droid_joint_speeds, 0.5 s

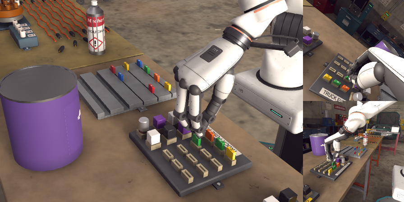R joints -28 -1 123 -50 32 52, 564 207 58, 6 -1 -100, 100 0 6, 0, tips 22 62 175, 34 73 177, 9 73 176, -14 59 82, -31 58 74. Torso joints 371. Base. Camera 1001 733 532, -43 -74 -52, -87 50 2

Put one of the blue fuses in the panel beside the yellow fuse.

[0.49, -0.24, 0.12, 0.65, -0.13, -0.91, 0.88, -0.002, -0.041, 0.010, 0.003, 0.026, 0.005, 0.000, 0.024, 0.006, 0.000, -0.002, 0.020, -0.002, -0.002, 0.017, 0.001, 0.000, 0.000, 0.000]
